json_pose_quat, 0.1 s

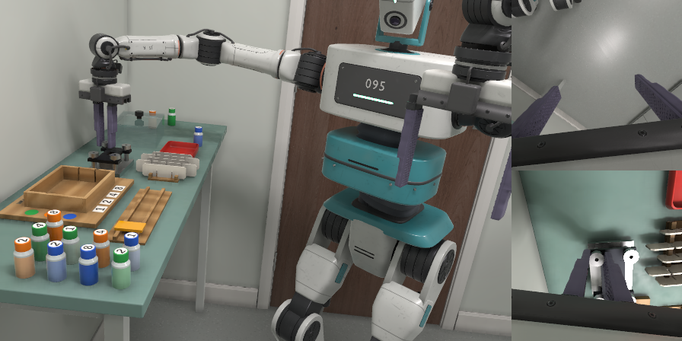R 453 -618 63, 0 0 -100, -46 89 0, 23. L 445 294 229, 0 0 -100, 0 100 0, 128. Base. Camera 1091 481 457, -71 -61 -34, -67 73 9
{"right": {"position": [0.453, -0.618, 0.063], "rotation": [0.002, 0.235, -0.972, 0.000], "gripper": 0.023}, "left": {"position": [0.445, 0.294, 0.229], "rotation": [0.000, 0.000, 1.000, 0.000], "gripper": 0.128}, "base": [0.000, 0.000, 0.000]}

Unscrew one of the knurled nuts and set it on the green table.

{"right": {"position": [0.454, -0.618, 0.063], "rotation": [0.002, 0.460, -0.888, 0.001], "gripper": 0.000}}
